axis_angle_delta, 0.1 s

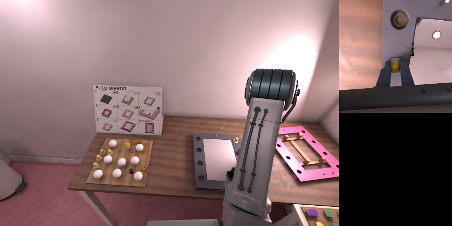R 433 -245 39, 0 -1 -100, -8 100 -1, 17. Base. Camera 6 149 782, 75 -2 -66, -2 -100 0

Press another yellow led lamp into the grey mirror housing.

position: 0.0 0.1 0.0; rotation: 0.03 1.00 0.00 0.5; gripper: 3.1
base: 0.0 0.0 0.0
